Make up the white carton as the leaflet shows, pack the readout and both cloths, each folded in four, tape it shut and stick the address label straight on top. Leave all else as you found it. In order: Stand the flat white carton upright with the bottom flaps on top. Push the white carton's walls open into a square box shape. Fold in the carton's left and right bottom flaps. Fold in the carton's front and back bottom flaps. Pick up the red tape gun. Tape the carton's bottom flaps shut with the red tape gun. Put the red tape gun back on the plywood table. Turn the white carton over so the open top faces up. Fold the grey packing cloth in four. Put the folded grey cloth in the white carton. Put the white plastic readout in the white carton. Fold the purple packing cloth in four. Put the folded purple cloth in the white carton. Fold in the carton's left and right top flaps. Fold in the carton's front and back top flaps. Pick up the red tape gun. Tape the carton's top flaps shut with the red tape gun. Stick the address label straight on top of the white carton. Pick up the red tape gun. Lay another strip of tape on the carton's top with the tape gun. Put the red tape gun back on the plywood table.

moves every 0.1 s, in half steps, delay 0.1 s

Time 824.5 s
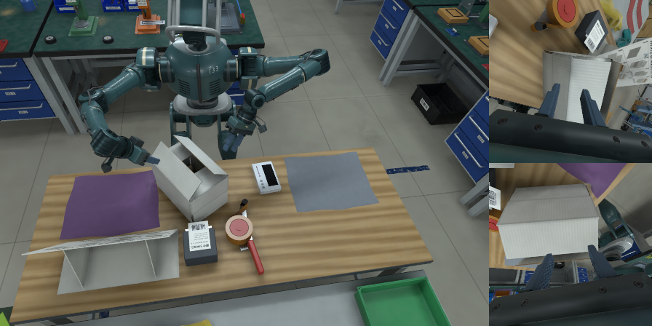C552 R431717425537583542420506560060e379696465 L503730443462581456430443456041e583674511

R448464514490482501500e475448526 L569490467498504475500
R451474524490484501500e466460529 L549508451498506477500
R457486534492486503500e457482530 L525530434500506477500
R458492536492486503500e456492530 L511542424500504477500
R459490535492486503500e460490531 L511542424498504477500
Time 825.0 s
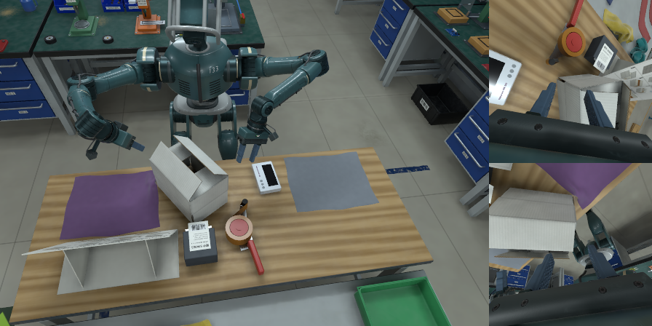C552 R418710431529587539412509546060e369686472 L516732430479588457417461461050e581674508

R460490537492488503500e459490535 L514540425498506475500
R461488539494488502500e461486539 L513540423498506475500
R460490537494488500500e465484538 L511540424498504477500
R460490537494486500500e465486540 L513542423498504477500
R460490537492486503500e468486541 L513540423498506477500e448532444
